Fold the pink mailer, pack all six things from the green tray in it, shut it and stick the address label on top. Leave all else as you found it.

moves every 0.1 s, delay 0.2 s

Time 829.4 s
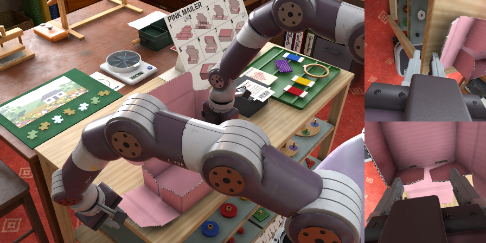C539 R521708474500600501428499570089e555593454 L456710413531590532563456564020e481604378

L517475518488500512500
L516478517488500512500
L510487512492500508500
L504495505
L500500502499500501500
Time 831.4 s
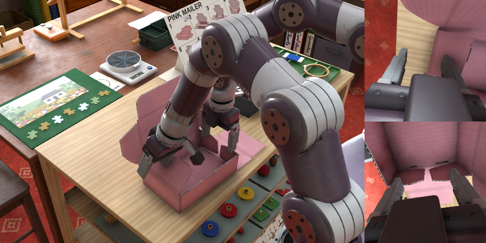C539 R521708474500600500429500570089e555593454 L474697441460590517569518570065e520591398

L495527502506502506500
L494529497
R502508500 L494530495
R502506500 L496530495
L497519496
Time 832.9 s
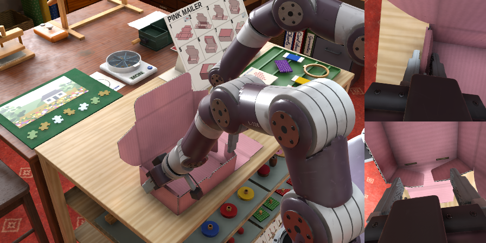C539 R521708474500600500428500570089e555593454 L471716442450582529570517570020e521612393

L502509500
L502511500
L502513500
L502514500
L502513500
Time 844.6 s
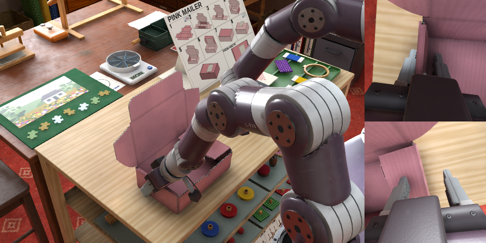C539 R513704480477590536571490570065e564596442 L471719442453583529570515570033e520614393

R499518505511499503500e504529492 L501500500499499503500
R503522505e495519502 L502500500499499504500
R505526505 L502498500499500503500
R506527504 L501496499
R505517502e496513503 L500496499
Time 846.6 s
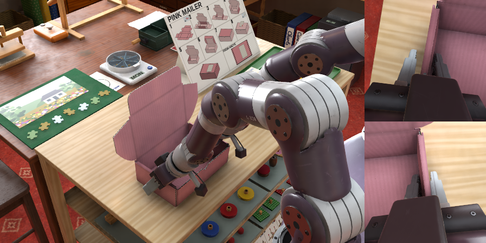C539 R511720488467582547563482576021e566616443 L472718443447582523562520576033e521613398

R501512499
R501506499
R500499499
R500498499
hold
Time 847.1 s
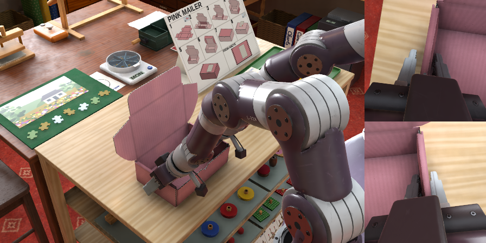C539 R511721488468583546563482576021e566616443 L472718443447582522562520576033e521613398

hold
R501498499
hold
hold
L500499499
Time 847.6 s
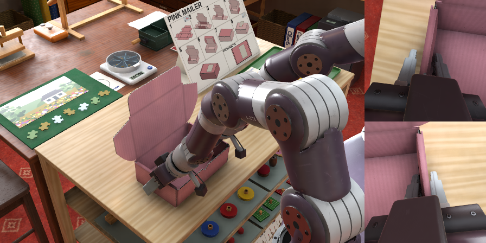C539 R511720488468582547563482576021e566616442 L472718443447582522562520576033e521613398

hold
hold
L500499499
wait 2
R501499501502501499494
R502499502
hold
R502500502
R502502502503500499500
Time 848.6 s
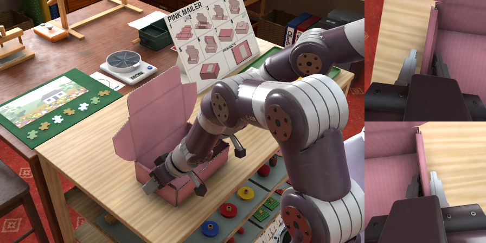C539 R511720488468583546563482575020e566615443 L472718443447582523562519576033e521613397

R502504501
R502504501
hold
hold
R500499499500500500500
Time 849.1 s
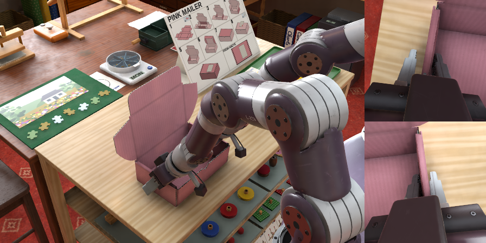C539 R511721488467583545563484576019e566616443 L472718443447582523563519576033e521613397

hold
hold
hold
R500499499500500500500
hold
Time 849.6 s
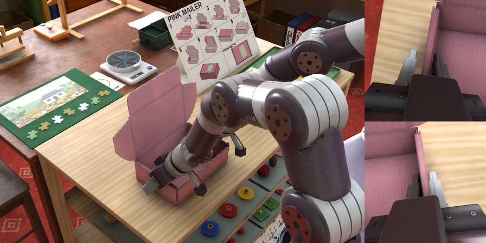C539 R511720488466584543563486576018e566615444 L472718443447582522562519576033e521613397

R501499500501500499496
R502500500502500499509
hold
hold
hold
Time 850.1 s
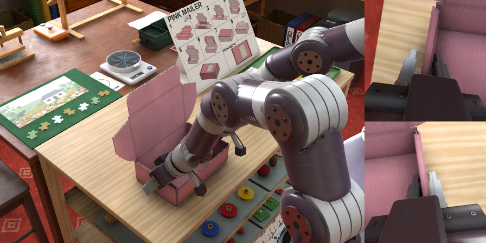C539 R511720488466584542563488576018e567615444 L472718443447582523562520576033e521613397

hold
R501500500503500499515
R502502501506501497509
R503503501506501497500
R502503501
R502504500502500500500
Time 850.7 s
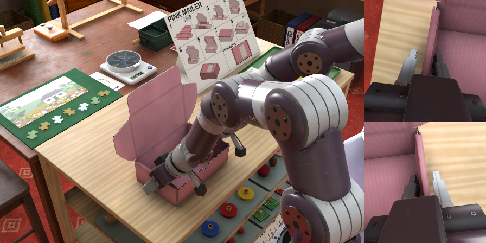C539 R511720488468583546563483575027e565616443 L472718443447582523562519576033e521613397

R502507500
R502509500
R502510499
R501510499
hold
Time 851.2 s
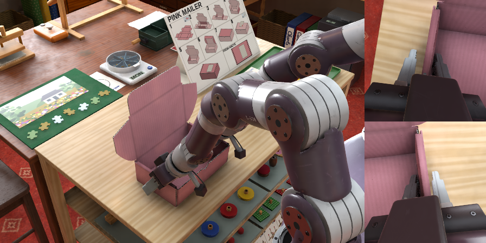C539 R511721488469583547563481575027e565617443 L472718443447582523563519576033e521613398

hold
hold
R501503500502500501493
R501498500
R501497501
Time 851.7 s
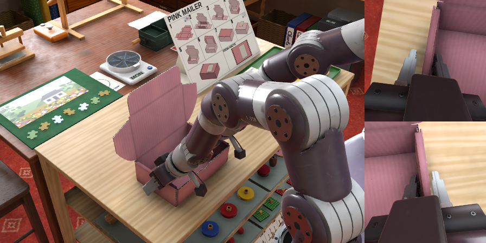C539 R511722488470583547563481575027e564617443 L472718443447582523563519576033e521613398

R502497500 L501498498
R507498493503500501496 L506498491
R512499485 L511499484
R516500479 L515500479
R518500477502501499500 L516500477500501500500
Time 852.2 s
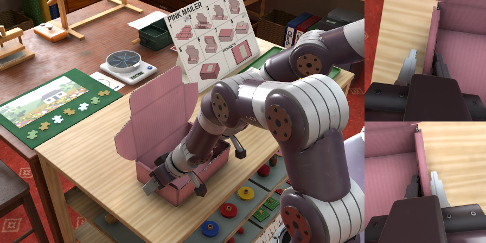C539 R513721486468583547564483575022e568616441 L473718441447582523563519576033e523612395

R517500478 L515500478e507494488
R515501481 L512500481e504493493
R509501488 L507500488e502496497
Le500499499
hold
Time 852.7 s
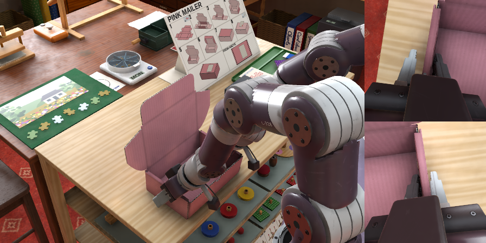C539 R520721476468582547565483574021e571613436 L480718432448582524563519575033e526610390

hold
B500499500
B500493502
B501482507
B503470512
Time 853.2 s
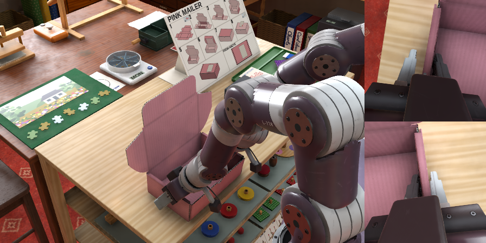C539 R521721475469583547565483574021e571613436 L481718431448582523563519575033e527609390

B504458516
R503501504502500499500 B505448519
B505440522
B506436524
B506435524
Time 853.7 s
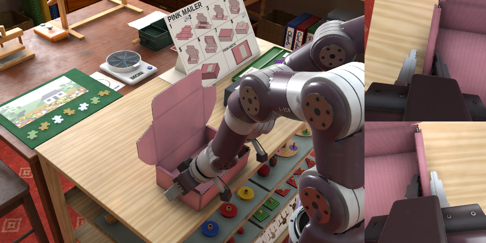C539 R527721488466583545561483577021e580612454 L490718442446582521559519578033e540609405

B506436524
B505441522
B504448520
B504457516
B503468512
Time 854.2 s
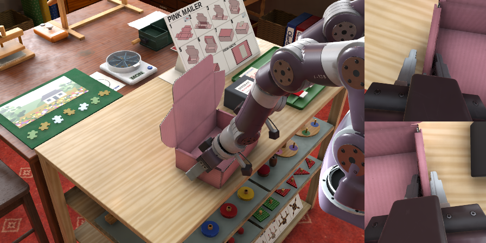C539 R536721508463583542555483582021e590612475 L502718458445582516553519583033e553610423

B501481507
hold
hold
hold
hold
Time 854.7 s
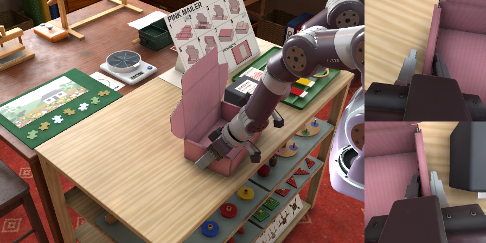C539 R540721517462583541552483584021e595612486 L508718467444582514550519585033e560610433

hold
R501499501500500500500
hold
hold
R501500499
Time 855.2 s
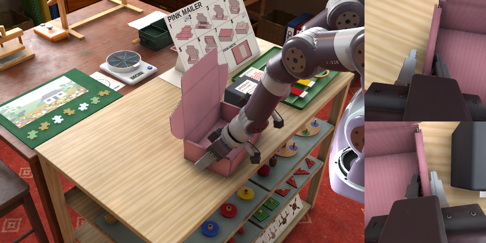C539 R540721517462584539552484584020e595612487 L507718466444582514550519585033e560609433

R501500499502500500515 L501499499500500500507
hold
hold
hold
hold
